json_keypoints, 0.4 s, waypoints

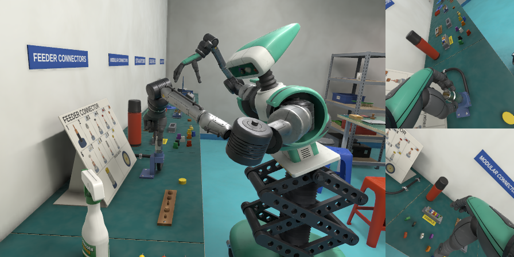R 465 -305 988, 0 1 -100, 100 0 0, 96, tips 15 -12 123, 21 106 124, 4 106 125, -13 107 122, -28 104 102. L 575 108 797, 0 2 -100, -18 98 2, 21, tips 14 -26 124, 24 -62 126, 6 -62 125, -10 -43 56, -22 -42 51. Camera 519 1041 1075, -7 -97 -24, -100 6 5
{"right": {"points": [465.3, -306.1, 1108.2, 406.7, -305.1, 988.5, 522.7, -305.1, 987.9], "thumb": [14.9, -12.0, 123.1], "index": [21.1, 105.6, 124.2], "middle": [3.9, 106.3, 125.3], "ring": [-12.6, 106.7, 121.6], "little": [-28.1, 104.4, 102.2]}, "left": {"points": [575.2, 106.4, 916.7, 571.5, 128.8, 797.0, 578.9, 88.2, 796.3], "thumb": [14.4, -26.0, 124.5], "index": [24.3, -62.2, 125.9], "middle": [5.9, -62.3, 125.1], "ring": [-10.5, -43.1, 55.6], "little": [-22.1, -42.2, 50.7]}}

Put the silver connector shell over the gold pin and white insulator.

{"right": {"points": [465.7, -305.3, 1108.2, 407.1, -304.5, 988.5, 523.1, -304.5, 988.0]}, "left": {"points": [575.7, 107.9, 915.9, 557.0, 129.2, 796.2, 594.7, 91.0, 795.6], "thumb": [14.4, -20.2, 124.4], "index": [23.8, -71.5, 125.5], "middle": [5.9, -71.0, 125.3], "ring": [-10.5, -42.1, 57.1], "little": [-21.6, -40.2, 52.7]}}
